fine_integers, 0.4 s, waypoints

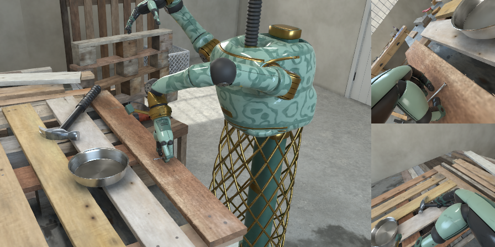R 375 -120 449, 43 66 -62, 67 -69 -27, 81, tips 13 -10 103, 18 89 104, 3 90 105. L 426 120 127, 0 0 -100, -8 -100 0, 7, tips 15 -25 90, 15 -53 91, 5 -37 62. Camera 830 920 674, -46 -77 -44, -87 50 3
37546,-12021,44852,-22938,-7671,-9244,8060,1258,-1033,10330,1784,8897,10429,337,8961,10529,42647,11992,12702,-31364,1203,-26,684,1450,-2543,9019,1481,-5298,9099,536,-3677,6240

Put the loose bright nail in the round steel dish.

37665,-12025,44806,-22945,-7677,-9235,8060,1258,-1031,10331,1785,8896,10429,337,8961,10529,42685,11927,12585,-31377,1214,13,297,1455,-2898,9060,1494,-4970,9190,533,-3678,6252
